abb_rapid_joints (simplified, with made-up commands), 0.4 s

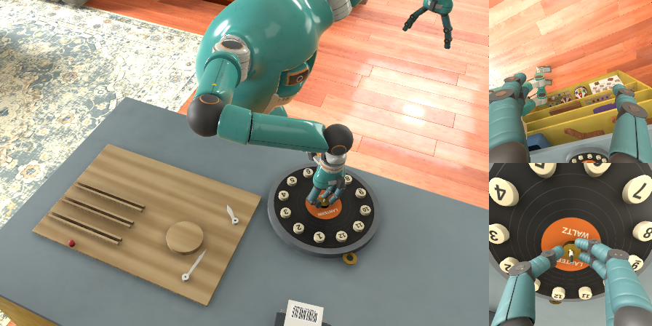R joints 121 83 -92 104 -77 80 144, 514 -288 41, 0 1 -100, 16 99 1, 17, tips 0 -18 144, 12 14 145, -12 18 146. L joints 137 112 -84 119 -65 105 39, 370 382 186, 0 0 -100, 100 -2 0, 126, tips 0 75 145, 12 -74 147, -12 -74 146. Torso joints 373. Base. Camera 870 -916 986, -48 45 -75, 69 73 0
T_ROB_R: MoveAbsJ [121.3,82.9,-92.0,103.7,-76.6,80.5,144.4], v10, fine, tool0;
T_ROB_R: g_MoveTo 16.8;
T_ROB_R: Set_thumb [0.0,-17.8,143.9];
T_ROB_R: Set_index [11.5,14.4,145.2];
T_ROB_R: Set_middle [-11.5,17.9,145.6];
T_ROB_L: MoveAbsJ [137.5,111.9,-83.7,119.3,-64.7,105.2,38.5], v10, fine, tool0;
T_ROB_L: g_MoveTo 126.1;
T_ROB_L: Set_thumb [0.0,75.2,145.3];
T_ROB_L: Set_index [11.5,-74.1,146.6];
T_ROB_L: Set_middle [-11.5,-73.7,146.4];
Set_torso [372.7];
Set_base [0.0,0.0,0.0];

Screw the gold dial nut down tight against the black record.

T_ROB_R: MoveAbsJ [121.1,82.6,-92.4,103.3,-76.6,80.5,168.3], v10, fine, tool0;
T_ROB_R: g_MoveTo 1.9;
T_ROB_R: Set_thumb [0.0,12.5,127.3];
T_ROB_R: Set_index [11.5,-6.4,135.3];
T_ROB_R: Set_middle [-11.5,-8.3,133.7];
T_ROB_L: MoveAbsJ [137.5,111.7,-83.7,119.2,-64.7,105.2,38.6], v10, fine, tool0;
T_ROB_L: Set_index [11.5,-73.3,146.2];
T_ROB_L: Set_middle [-11.5,-73.7,146.3];
Set_base [0.0,-0.1,0.0];
